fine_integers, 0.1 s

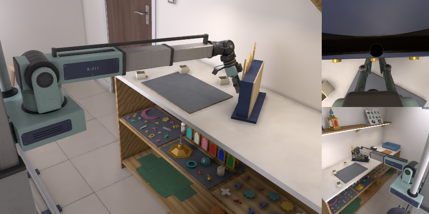R 972 -147 87, 21 -36 -91, -87 -50 0, 20. Base. Camera -218 -1088 801, 52 70 -49, 81 -59 1
97242,-14712,8651,24915,-14412,5469,1951,0,0,0

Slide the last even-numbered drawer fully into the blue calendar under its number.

95469,-10940,8651,25921,-12951,5687,1952,0,22,0
